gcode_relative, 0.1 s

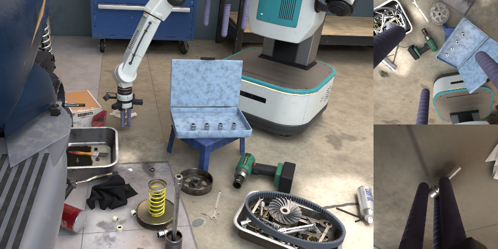R 627 -422 25, 0 0 -100, -39 -92 0, 20. L 729 84 589, 0 0 -100, 0 -100 0, 116. Camera 1700 626 862, -73 -48 -48, -59 81 7

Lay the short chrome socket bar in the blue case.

T1 G91 G1 X2.0 Y6.8 Z16.3 A0.0 B-0.1 C1.3 S12.5
